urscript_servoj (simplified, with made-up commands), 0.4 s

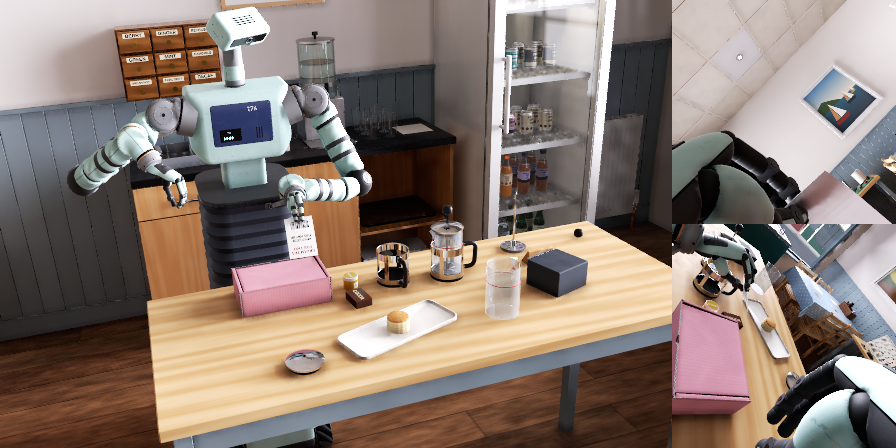R joints 25 59 -3 127 105 -96 31, 403 -234 291, 6 6 -100, 70 71 8, 12, tips 13 27 104, 17 52 105, 3 51 105. L joints 21 27 -50 119 -32 -71 93, 478 75 221, 83 -6 -56, -56 4 -83, 0, tips 13 -34 103, 19 -42 104, 4 -43 104. Torso joints 342. Base. Camera 2156 -258 897, -90 23 -38, 27 96 -6
right: servoj([0.4304, 1.0267, -0.0568, 2.2197, 1.8357, -1.6796, 0.5458])
right: rq_move(217)
right: set_thumb([0.013, 0.027, 0.104])
right: set_index([0.017, 0.052, 0.105])
right: set_middle([0.003, 0.051, 0.105])
left: servoj([0.3627, 0.4702, -0.8722, 2.0732, -0.5579, -1.2471, 1.6208])
left: rq_move(255)
left: set_thumb([0.013, -0.034, 0.103])
left: set_index([0.019, -0.042, 0.104])
left: set_middle([0.004, -0.043, 0.104])
set_torso([0.342])
set_base([0.000, 0.000, 0.0000])

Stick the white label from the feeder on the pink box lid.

right: servoj([0.4232, 1.0282, -0.0495, 2.2181, 1.8388, -1.6784, 0.5394])
right: set_thumb([0.012, 0.027, 0.104])
left: servoj([0.3640, 0.4643, -0.8749, 2.0720, -0.5587, -1.2504, 1.6186])
left: set_thumb([0.015, -0.043, 0.100])
left: set_index([0.017, -0.034, 0.101])
left: set_middle([0.004, -0.041, 0.104])
set_base([0.000, 0.000, -0.0001])
